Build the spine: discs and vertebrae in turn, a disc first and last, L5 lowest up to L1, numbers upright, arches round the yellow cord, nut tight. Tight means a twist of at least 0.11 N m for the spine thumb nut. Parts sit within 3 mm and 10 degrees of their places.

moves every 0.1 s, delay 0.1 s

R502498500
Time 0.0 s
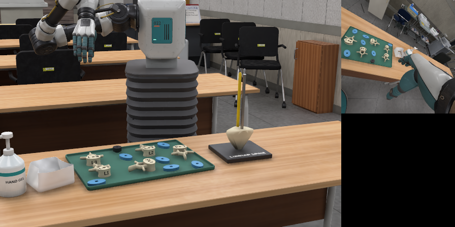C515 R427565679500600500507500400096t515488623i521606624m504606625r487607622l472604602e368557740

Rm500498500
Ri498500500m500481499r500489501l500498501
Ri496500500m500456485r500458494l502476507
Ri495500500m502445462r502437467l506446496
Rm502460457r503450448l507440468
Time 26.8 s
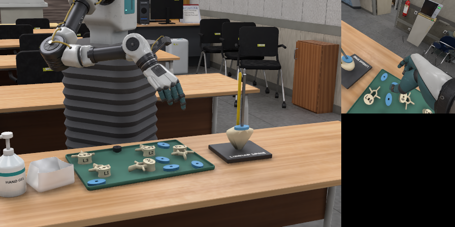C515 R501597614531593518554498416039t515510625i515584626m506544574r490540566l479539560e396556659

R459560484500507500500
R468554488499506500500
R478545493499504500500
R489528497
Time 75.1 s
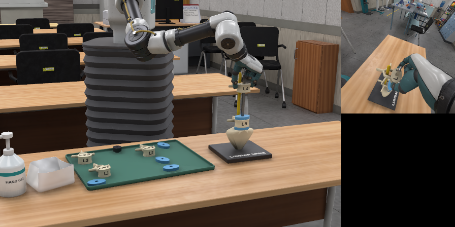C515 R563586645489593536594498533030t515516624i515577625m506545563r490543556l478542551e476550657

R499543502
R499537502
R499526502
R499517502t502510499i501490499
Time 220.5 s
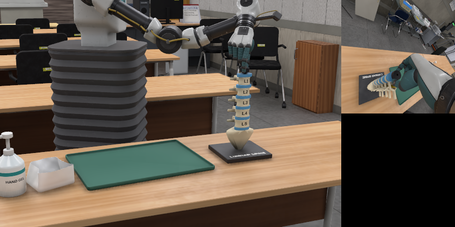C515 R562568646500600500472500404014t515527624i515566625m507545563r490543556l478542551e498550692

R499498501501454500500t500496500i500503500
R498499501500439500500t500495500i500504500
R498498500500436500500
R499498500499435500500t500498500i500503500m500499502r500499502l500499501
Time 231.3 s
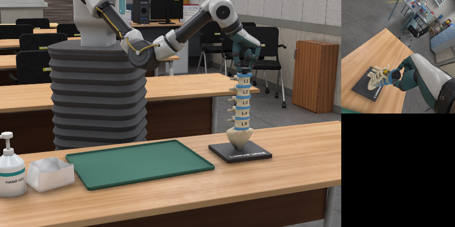C515 R562568646500600500598500521012t514527624i516566625m507544568r490540561l479540555e477564664

R500498502500563500500t502512497i501488497m500500497r500501497l500501498
R500498502500564501500t503510497i501490497m500500497l500501498
R499498502499564501500t503509498i501492498m500500497r500501498l500501498
R499498502499566501500m500501498r499501498l500501498
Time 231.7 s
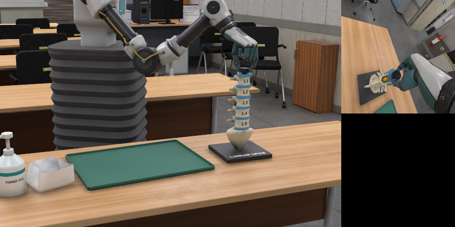C515 R562568646501600501583500444013t515527624i515566625m507544565r490541558l478541553e483566684

R500498502499566501500t502510498i501491498
R500498502500566501500i501490497m500501499r500501499
R500498502500567501500r500501499
R500497502499558501500
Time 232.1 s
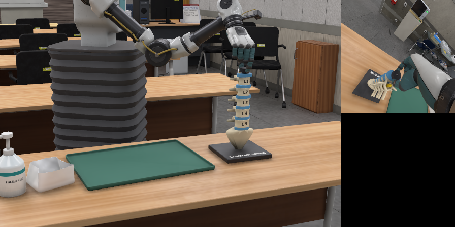C515 R562568646501600501513501401013t515527624i515566625m507545563r490542556l478542551e493556692

R499497502499536501500
R499497502t502512497i502489497
hold
hold
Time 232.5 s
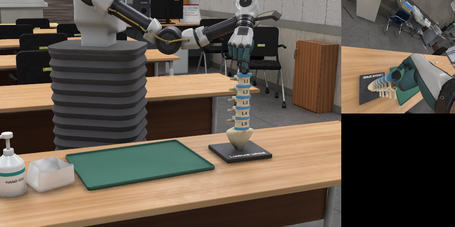C515 R562568646501600500471500404013t515527624i515566625m507545562r490543556l478542551e498550692

R499498502500499501500t501507498i501493498
R500498502500494500500t500501500i500499500
R500498502500475500500t500498500i500502500
R499498502500454500500t500496500i500503500
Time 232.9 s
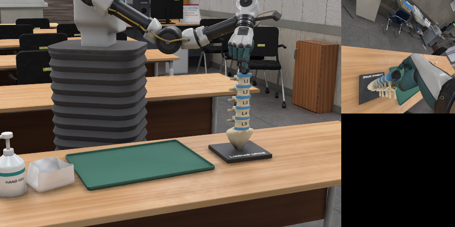C515 R563568646500600500475500403015t515526624i515568625m507545562r490543556l478542551e497552692

R498499501500440501500t500495500i500503500
R498498501500436500500i500502500
R499498500500435500500m500499502r500499502l500499501
R499498501499434500500i500501500m500499506r500499504l501498503
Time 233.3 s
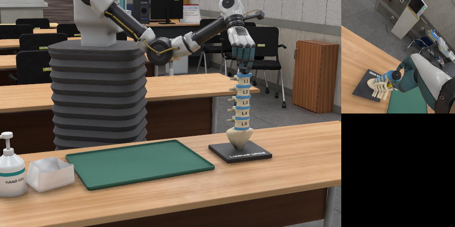C515 R562568646500600501547501412021t515522624i515571625m507545563r490543556l478542551e486564688

R499498501499436500500i500501500l501498505
R499498502500437500500m500500506r500499506l500500504
R499498501500437500500i500501500m500500506l500500502
R499498501501437500500r500501503l500500502
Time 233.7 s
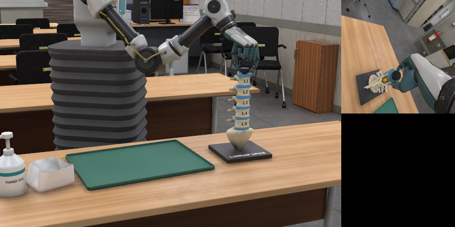C515 R563568646500600499597500475021t515521624i515572625m507544570r490541562l478540556e479566671

R499498501501437500500r500500502
R499498501501436501500t500501500i500499500m500500502r500499503l501499503
R499498501501436501500t501504500i501496500m499500500r500499502
R499498501501437501500t500502500i500498500m500500501
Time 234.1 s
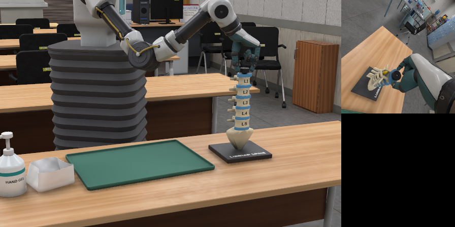C515 R563568646500600499585501553021t515522624i515572625m507543574r490540566l479539559e481556658

R499498501501453500500t500504500i500495500
R499497501501475499500t500504500
R498498501500492500500t500499500i500495500
Rt500503499i500498499m500500499
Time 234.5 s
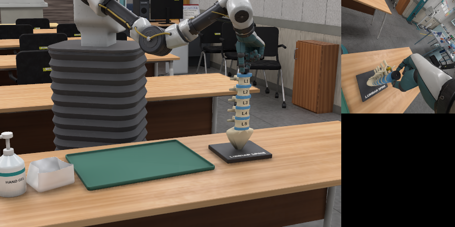C515 R563568646500600500547500588016t515525625i515568625m507543574r490540566l479539559e488546657

R499498501500514500500t501509498i501493498m500500497r500500497l500501498
R499498501500536500500t501514496i502488496l501500497
R499498501500554500500t501513497m500500497r500500497l501500497
R498498502500562499500t501513497i501488497m500500497r500500497l501500498
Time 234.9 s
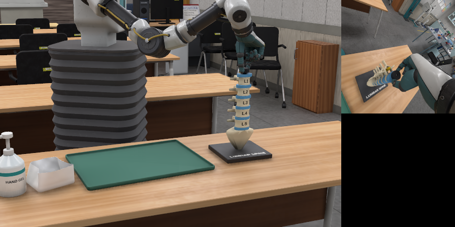C515 R563568646499600500568501573013t515526624i516566625m507544572r490540563l479539557e482554657

R499498502500564499500m500500497r500500497l500500498
R499497502500564499500t502513497m500500497r500500497l500500498
R500498502500563500500t503512497m500500497r500500497l500500498
R500498502500563500500
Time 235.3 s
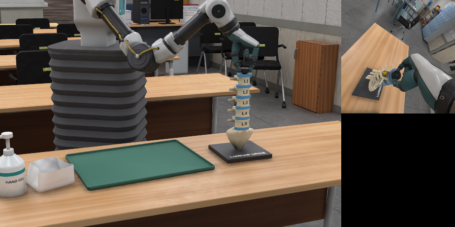C515 R562568646500600500600500501013t514527624i515566625m507544568r490540560l479539554e478566669

R500498502499563501500m500500497r500501497l500501498
R499498502499564501500
R499497502499565501500
R500498502499566501500m500501498r499501499l500501499
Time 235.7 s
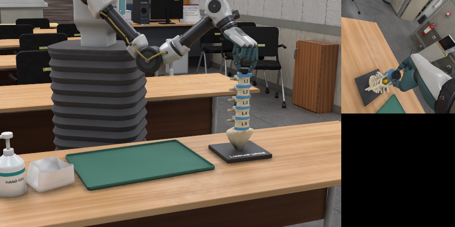C515 R562568646501600501569500428013t515527624i515566625m507544565r490541557l479540552e485565687

R500498502500566501500
R500498502500567501500
R499497502499558500500r500502499l500501499
R499497502499536501500
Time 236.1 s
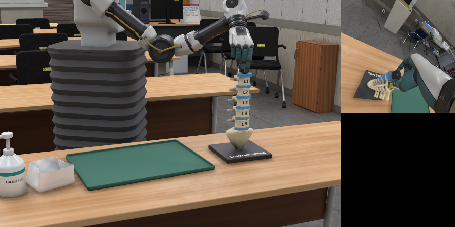C515 R562568646501600501492501400013t514527624i515566625m507545563r490542556l478541551e496553692

hold
hold
hold
R500497502500499500500t502508498i501493498
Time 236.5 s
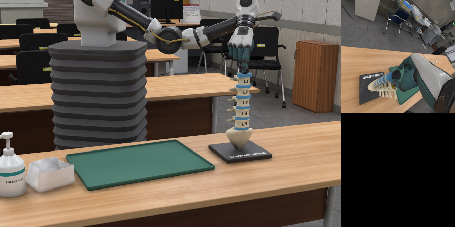C515 R562568646500600500471500404013t515527624i515566625m507545563r490543556l478542550e498550692

R500498502500494500500t500501500i500499500
R500498502500475500500t500498500i500502500
R499498502500454500500t500496500i500503500
R498498501500440500500t500496500i500502500
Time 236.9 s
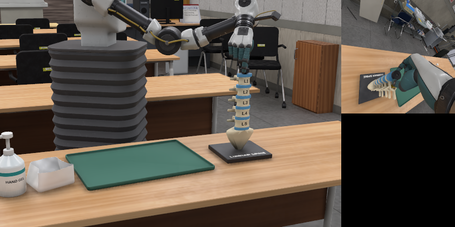C515 R563568646500600500489500401016t514525624i515569625m507545563r490543556l478542550e494555693

R498498501500435500500
R498498500499434500500i500501500m500499502r500499502l500499501
R499499501499435500500t500499500i500502500m500499506r500498504l500499503
R499498501499436500500t501499500m500498507r500497505l501498506
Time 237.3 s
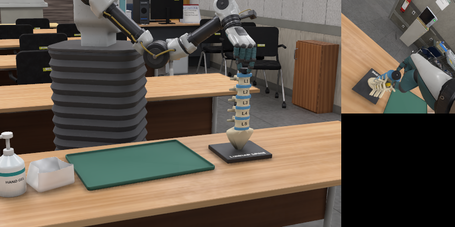C515 R562568646500600500565500424020t514522624i515571625m507544564r490543557l478541551e484566685

R500498501500437500500m499500506r500499506l501499504
R499498501500437500500m499500505
R499499501501438501500m500501503r500501503l500500502
R499498502501437501500m500500502r500500502
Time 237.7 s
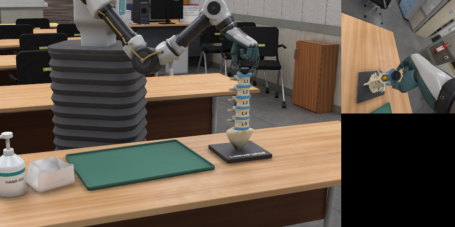C515 R563568646500600499600500495021t515522624i515573625m506543572r490541563l478540556e477565666

R499498501501436501500t500501500i500498500m500501502r500499503l501499503
R499498501501436500500t500503500i501496500m500500501r500499501
R499498500501438500500t500501500i500498500m500500501r500500501
R499497501501453500500t500504500i500495500l500500501
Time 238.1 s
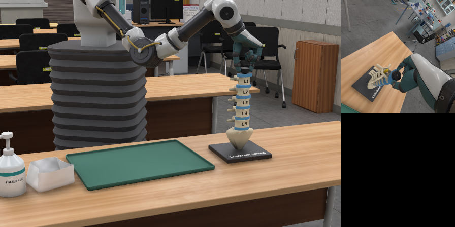C515 R563568646500600499573501569019t515523624i515571625m506543574r490540566l479539559e484552657

R499497501501474500500i500495500
hold
Rt500501500
R498498501500515500500t500507499i501493498m500500498r500500498l500500498
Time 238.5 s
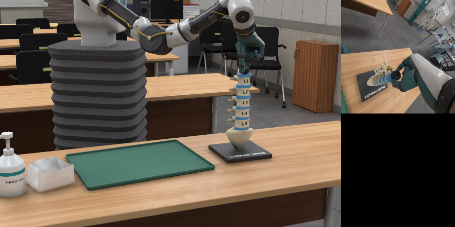C515 R563568646500600500546500589015t515525624i515567626m506543574r490541566l479539560e488546657

R499498501499536500500t501512497i502488496m500500497r500500497l501500497
R498499501499554500500t501513497i502488496m500500497r500500497
R498498502500562499500t501514497i501487497m500500497r500500497l501501497
R499498502500564499500m500500497r500500497
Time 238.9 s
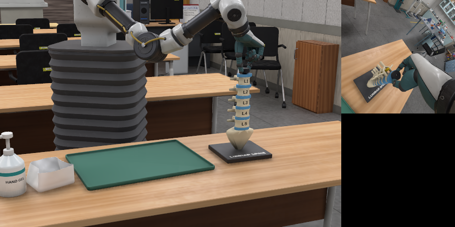C515 R563568646499600499581501558013t515527624i516566625m506543571r490540563l479539557e479558658

R499498502500564499500t502512497i501486496m500500497r500500497l500500498
R500498502500564500500i502486496m500500497r500500497l500500498
R500498502500564500500t502510498i502488497m500500497l500500498
R499498502500564500500t502509498i502489497m500500497r500501497l500501498
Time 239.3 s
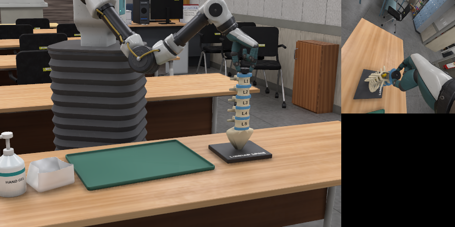C515 R563568646500600501598500481013t514527624i515566625m507543567r490540560l479540554e479567674

R499498502499564501500i501490497m500500497l500501498
R499498502499566501500m500501498
R499498502499566501500r499501499l500501499
R499498502499566501500i502489497m500501499
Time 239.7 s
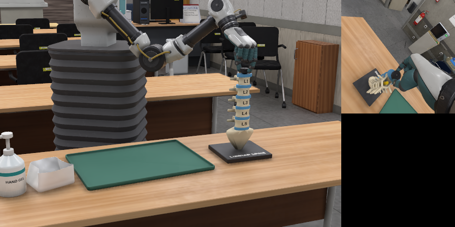C515 R562568646501600501552500415013t514526624i515566625m507544564r490541557l479541552e488563690

R500498502500566501500t503511497m500501499
R500497502500558501500t502507499i501493499
R499497502499537500500t501501500i500499500m500500501
Rt501498500i500502500m500499501
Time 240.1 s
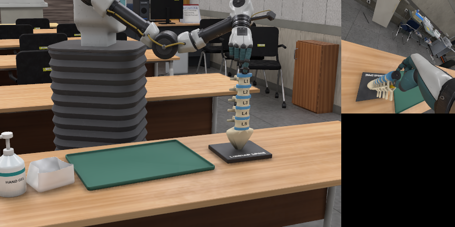C515 R562568646500600500477500403014t513526624i515566625m507545563r490542557l478542551e498550692

Rt501496500i499504500
Rt501496500i499504500
hold
Rt501498500m500499505r500500502l501498503
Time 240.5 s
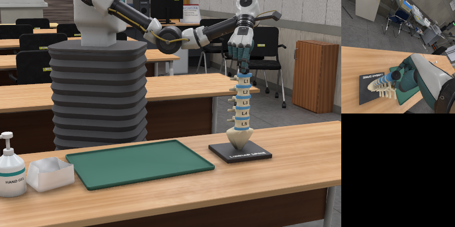C515 R562568646500600499471500404020t514522624i514571626m507544564r490542557l478542551e498550692

Ri501501500m500500506r500499506l501497503
Rm500500506r500500505l500498505
Rm500500505r500500502
Ri500501500m500500504r500500502l501500503
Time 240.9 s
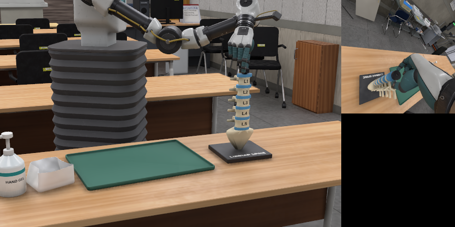C515 R562568646500600500471500404022t515521624i515572626m507544570r490541562l478539556e498550692

Rr500500502l501500502
Rm500500502
Rr500500502l500500502
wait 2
Rr500499501
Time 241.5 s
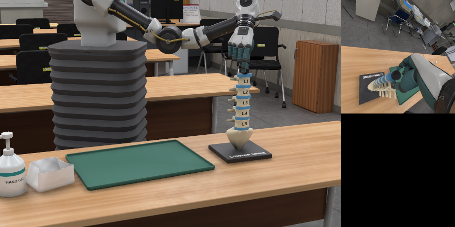C515 R562568646500600500471500404022t515521624i515573626m507543574r490540566l479539560e498550692

hold
R499499501
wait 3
R499498501500477500500
R499499501500454500500
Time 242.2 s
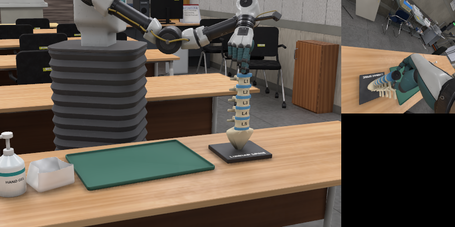C515 R562568646500600500472500404022t515521624i515573626m507543574r490540566l479539560e497551692

R498499501500438500500
R498498501500435500500
R499497501499435500500
R499498501499434500500
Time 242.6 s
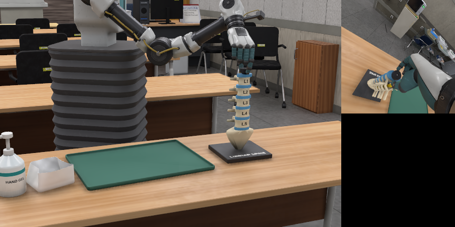C515 R562569646500600501546501411022t515521624i515573626m507543574r490540566l479539560e486564689

R499498501499435500500
R499498501500436500500
R499498502500437500500
R499498502501438500500
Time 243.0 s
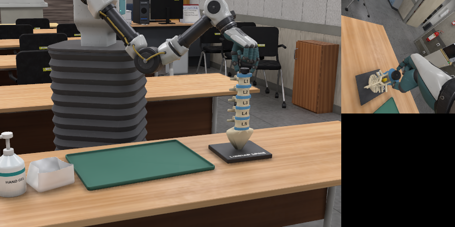C515 R562569646500600499596500474022t515521624i515573626m507543574r490540566l479539560e478566671

R499498501501437500500
R499498500501436501500t500501500i500498500
R499498500501436501500t500504499i500495499m500500499
R499498501501437500500t500501500i500498500m499500500
